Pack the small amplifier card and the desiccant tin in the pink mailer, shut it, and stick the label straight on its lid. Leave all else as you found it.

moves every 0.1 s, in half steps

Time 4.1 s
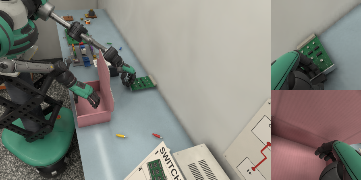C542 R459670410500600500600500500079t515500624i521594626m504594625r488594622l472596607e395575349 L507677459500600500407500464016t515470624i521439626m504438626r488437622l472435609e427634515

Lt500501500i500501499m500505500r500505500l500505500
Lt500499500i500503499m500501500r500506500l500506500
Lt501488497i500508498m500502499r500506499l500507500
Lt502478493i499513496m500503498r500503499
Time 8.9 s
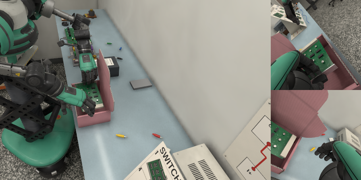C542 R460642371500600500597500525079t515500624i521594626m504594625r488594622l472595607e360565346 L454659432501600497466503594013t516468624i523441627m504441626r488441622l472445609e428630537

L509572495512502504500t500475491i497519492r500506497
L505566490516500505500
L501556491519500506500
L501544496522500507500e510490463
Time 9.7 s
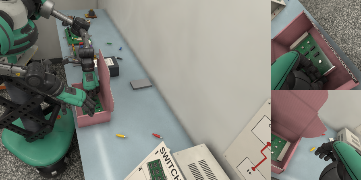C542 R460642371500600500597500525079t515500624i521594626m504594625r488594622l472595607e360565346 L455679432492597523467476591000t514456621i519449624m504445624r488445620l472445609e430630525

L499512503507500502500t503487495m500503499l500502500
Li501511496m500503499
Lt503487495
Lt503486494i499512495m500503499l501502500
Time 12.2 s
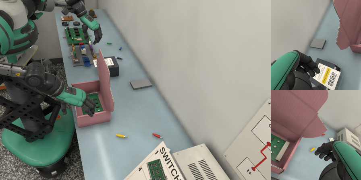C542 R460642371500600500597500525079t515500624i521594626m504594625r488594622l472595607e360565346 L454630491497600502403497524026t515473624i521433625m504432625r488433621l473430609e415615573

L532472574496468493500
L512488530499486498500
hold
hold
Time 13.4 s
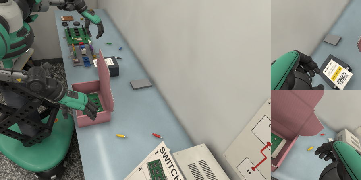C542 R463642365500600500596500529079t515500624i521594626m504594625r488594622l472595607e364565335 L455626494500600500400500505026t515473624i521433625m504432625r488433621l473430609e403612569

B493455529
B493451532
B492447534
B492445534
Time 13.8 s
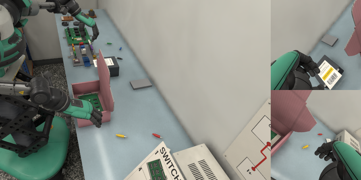C542 R469642356500600500593500538079t515500624i521594626m504594625r488594622l472595607e373565317 L449627484500600500400500496026t515473624i521433625m504432625r488433621l473430609e391612554

B492443535
B492443536
B492444536
B492446534
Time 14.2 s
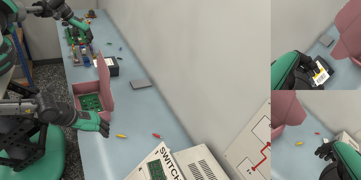C542 R476642345500600500588500547079t515500624i521594626m504594625r488594622l472595607e385565297 L444626470500600500401500486026t515473624i521433625m504432625r488433621l473430609e380612534

B492449532
B493452530
B494457528
B494462524
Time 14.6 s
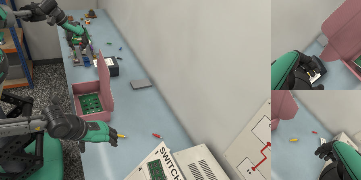C542 R484642336500600500584500554079t515500624i521594626m504594625r488594622l472595607e397565281 L441626458500600500403500477026t515473624i521433625m504432625r488433621l473430609e371612516

B495469520
B496475516
B497482512
B498489507
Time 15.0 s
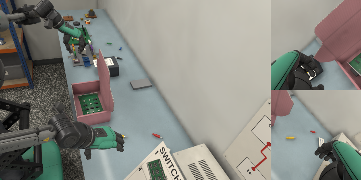C542 R489642331500600500581500558079t515500624i521594626m504594625r488594622l472595607e404565272 L440626451500600500404500473026t515473624i521433625m504432625r488433621l473430609e367612506

hold
hold
hold
hold
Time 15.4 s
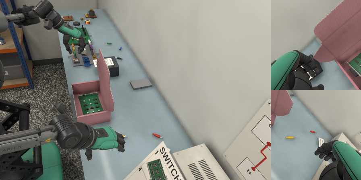C542 R489642332500600500581500559079t515500624i521594626m504594625r488594622l472595607e405565271 L440627451500600500404500472026t515473624i521433625m504432625r488433621l473430609e367612506

hold
hold
hold
hold
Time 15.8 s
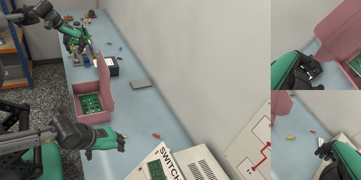C542 R489642331500600500581500559079t515500624i521594626m504594625r488594622l472595607e405565271 L440626451500600500404500472026t515473624i521433625m504432625r488433621l473430609e367612505

hold
hold
R504500501499498498500
R511502502499496498500e509526490
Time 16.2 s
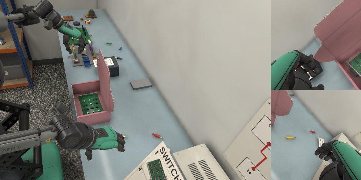C542 R489642331501600500581500559079t515500624i521594626m504594625r488594622l472595607e405565271 L440626451500600500404500472026t515473624i521433625m504432625r488433621l473430609e367612506

R518506504499492496500e514544485
R525508506498490494500e519558483
R533510510496490493500e526568485
R541510515495488491500e534580488
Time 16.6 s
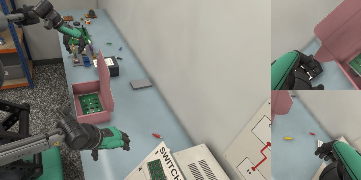C542 R494643333504600498577498564079t515500624i521594626m504594625r488594622l472595607e409576268 L440626451500600500404500472026t515473624i521433625m504432625r488433621l473430609e367612506

R545514520494488489500e539588495
R550516527492488488500e546592505
R552514535492488488500
R554512541490488489500e556598527
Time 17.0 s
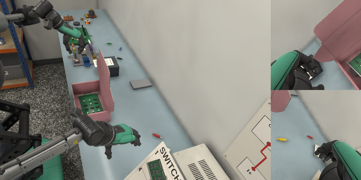C542 R505646338512599494571496570079t515500624i521594626m504594625r488594622l472595607e418595269 L440627451500600500404500472026t515473624i521433625m504432625r488433621l473430609e367612506

R552512548490488489500e560592541
R551508556490490491500
R546506560490492491500
R540500562490494491500
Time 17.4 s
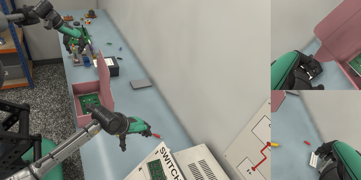C542 R515648348518598489565497576079t515500624i521594626m504594625r488594622l472595607e430612278 L440627451500600500404500472026t515473624i521433625m504432625r488433621l473430609e367612506

R533498560489494493500e547554562
R528496556492494494500e540548562
R519494550492496494500e533536554
R514494540494496496500e525522542
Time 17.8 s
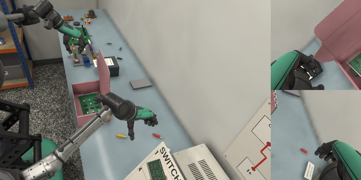C542 R521648360523596483562499578079t515500624i521594626m504594625r488594622l472595607e439622291 L440626451500600500404500472026t515473624i521433625m504432625r488433621l473430609e367612506

R508494529495498498500e517514530
R506496517e510508518
R503498508499500498500
R500500500
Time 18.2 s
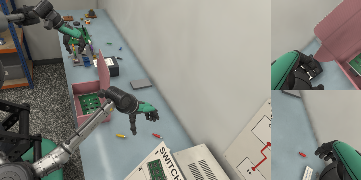C542 R523647364524595481562500579079t515500624i521594626m504594625r488594622l472595607e441624295 L440627451500600500404500472026t515473624i521433625m504432625r488433621l473430609e367612506

hold
hold
R506504498t500499500i500501500m500501500r500501500l500501500
R538526487t500494500i500506500m500506500r500506500l500505498
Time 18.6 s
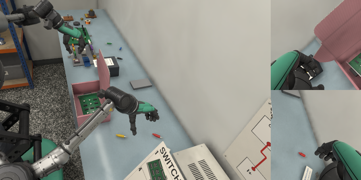C542 R523647364524595481562500579079t515500624i521594626m504594625r488594622l472596607e441624295 L440626451500600500404500472026t515473624i521433625m504432625r488433621l473430609e367612506

R572550475m500506500
R593566468
R595572469500498500500
R582572474
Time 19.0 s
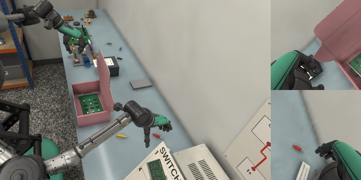C542 R539659358524595481561500579091t515494624i521600626m504600625r487600622l472599605e445626303 L440627451500600500404500472026t515473624i521433625m504432625r488433621l473430609e367612506

R563574480
R540576486
R525576492
R511566496
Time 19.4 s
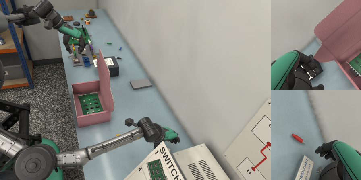C542 R549675355524595481561500579091t515494624i521600626m504600625r487600622l472599605e448629311 L440626451500600500404500472026t515473624i521433625m504432625r488433621l473430609e367612506

R504550499
R500528500
hold
hold
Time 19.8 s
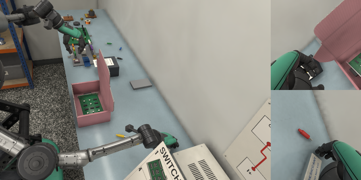C542 R550681355524595481561500579091t515494624i521600626m504600625r487600622l472599605e447631313 L440626451500600500404500472026t515473624i521433625m504432625r488433621l473430609e367612506

hold
Rt500503500i500498500m500497500r500497500l500497501
Rt500508500i500492500m500492500r500492500l500493503
Rt500512500i500489500m500488500r500488500l500489503
Rt500511500i500489500m500488500r500488500l500492502
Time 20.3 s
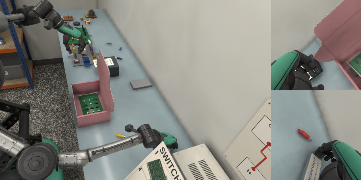C542 R550681355525595481561500579076t515502625i520594625m504592625r488592622l473590609e447631313 L440626451500600500404500472026t515473624i521433625m504432625r488433621l473430609e367612506

Rt500511500i501489500m500489500r500489500l500496500
Rt500501500i501500500m500499500r500497500l499502499
Rt500508500i500499500m500499499
Rt500515499i500497500m500496499
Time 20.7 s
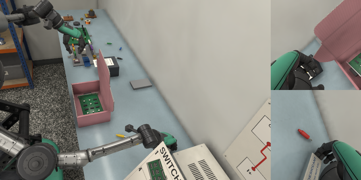C542 R550681355525595482561500579068t516506625i521589625m504589625r487584622l473583611e447631313 L440626451500600500404500472026t515473624i521433625m504432625r488433621l473430609e367612506

Rt500517499i500494500m500494499
Rt500517499i500491500m500490499r500499500l499503498
Ri500490500m501488499r500497500l499500498
Rt499517499
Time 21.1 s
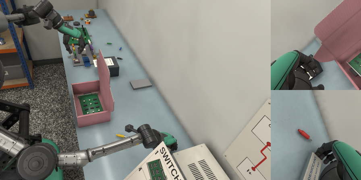C542 R550681355525595482561500579066t516508624i520588625m504589625r488583622l473583610e447631313 L440626451500600500404500472026t515473624i521433625m504432625r488433621l473430609e367612506

Rm501489499
hold
R496488501
R491462505
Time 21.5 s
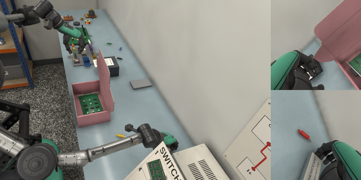C542 R549680355524595481561500579065t515508625i521588625m504589625r488582622l472583609e447631313 L440627451500600500404500472026t515473624i521433625m504432625r488433621l473430609e367612506

R479430512499502498500
R462408517499506498500
R439410519500510500500
R420426519501516502500
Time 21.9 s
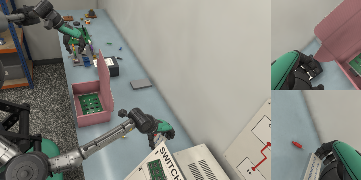C542 R540663358524595480565499576065t515508625i521588625m504589625r488582622l472583609e445628305 L440626451500600500404500472026t515473624i521433625m504432625r488433621l473430609e367612506

R403450519501522502500e470490443
R391466521500526500500
R384476519498526501500
R379482518499526503500
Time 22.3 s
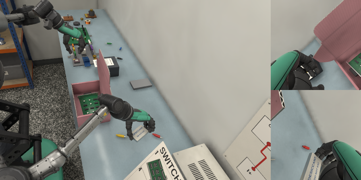C542 R518657362521595476577499564065t515508625i521588625m504589625r488582622l472583609e438627294 L440627451500600500404500472026t515473624i521433625m504432625r488433621l473430609e367612505

R405486513501522502500
R450492509
hold
hold
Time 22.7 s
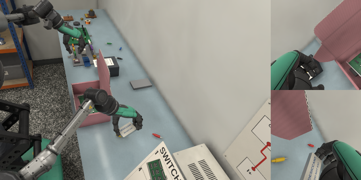C542 R508655364519595475581499558065t515508625i521588625m504589625r488582622l472583609e436627291 L440626451500600500404500472026t515473624i521433625m504432625r488433621l473430609e367612506

hold
B499500500
B491499500
B476497500
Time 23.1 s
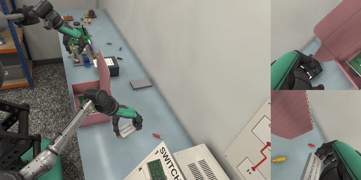C542 R508656363518595475581500558065t515508625i521588625m504589625r488582622l472583609e435627290 L439627451499600500404499472026t515473624i521433625m504432625r488433621l473430609e366612505

B460494500
B448493500
B444492501
B447493501
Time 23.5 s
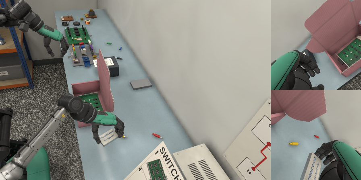C542 R488655352519595475581499558065t515508625i521587625m504589625r488582622l472583609e419627281 L419626439500600500404500472026t515473624i521433625m504432625r488433621l473430609e349612496

B457494500
B472497500
hold
hold
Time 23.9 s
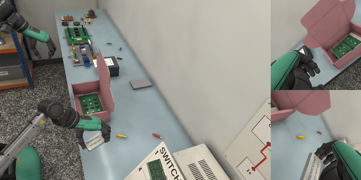C542 R479655347519595475581499559065t515508625i521587625m504589625r488582622l472583609e407627275 L410626434500600500404500472026t515473624i521433625m504432625r488433621l473430609e338612489

hold
hold
hold
hold
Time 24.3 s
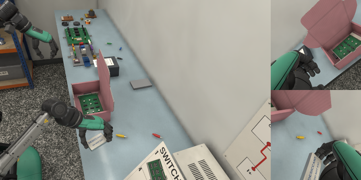C542 R480655348518595475581500558065t515508625i521587625m504589625r488582622l472583609e408627275 L412626435500600500404500472026t515473624i521433625m504432625r488433621l473430609e338612490

hold
hold
hold
hold
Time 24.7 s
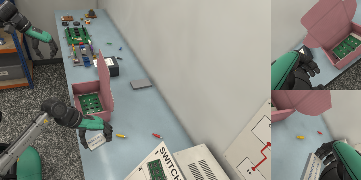C542 R480655348518595475581500558065t515508625i521588625m504589625r488582622l472583609e408627275 L412627435500600500404500472026t515473624i521433625m504432625r488433621l473430609e338612490

R485500548 L542478494502500493500
R472500596 L587460489506502485500
R466502628 L616450488506502481500
R470502627 L617452489506502481500
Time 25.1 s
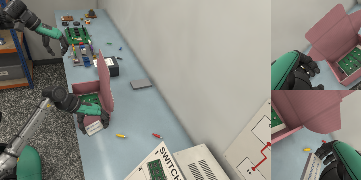C542 R475656367518595475581500558065t515508625i521587625m504589625r487582622l472583609e413632287 L429619434509600503404509473026t515473624i521433625m504432625r488432621l473430609e349611485

R465502626 L614450486508502480500
R464500624 L613448484507502478500
R464500624 L615448484507502478500e562472458
R466502624 L618452487507502478500e557470455
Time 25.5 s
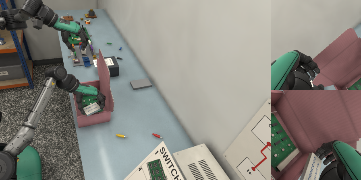C542 R468656392518595475581500558065t515508625i521587625m504589625r487582622l472583609e418637309 L452609431521597509406523475026t515473624i521433625m504432625r488432621l473430609e363607477

R468506617 L620470493506502481500e551478453
R471512605 L613488495503502484500e544488455
R479534579500502500500 L573498498502500489500
R487556553
